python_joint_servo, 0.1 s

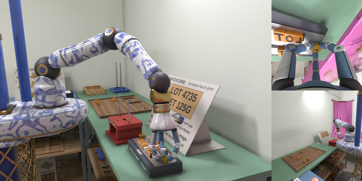R joints 23 64 -44 79 40 43 30, 416 -476 57, -5 -25 -97, -21 -95 25, 21, tips 0 -16 142, 12 11 145, -22 8 146. Torso joints 578. Base. Camera 94 -1128 422, 32 93 -18, 94 -33 -3
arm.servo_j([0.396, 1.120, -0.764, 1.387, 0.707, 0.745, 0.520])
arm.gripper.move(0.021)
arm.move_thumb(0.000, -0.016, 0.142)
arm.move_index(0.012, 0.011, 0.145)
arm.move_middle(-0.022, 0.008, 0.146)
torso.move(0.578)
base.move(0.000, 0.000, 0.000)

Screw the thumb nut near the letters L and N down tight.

arm.servo_j([0.354, 1.157, -0.853, 1.402, 0.815, 0.770, 0.939])
arm.gripper.move(0.006)
arm.move_thumb(0.000, -0.002, 0.136)
arm.move_index(-0.013, 0.003, 0.129)
arm.move_middle(0.009, -0.009, 0.123)
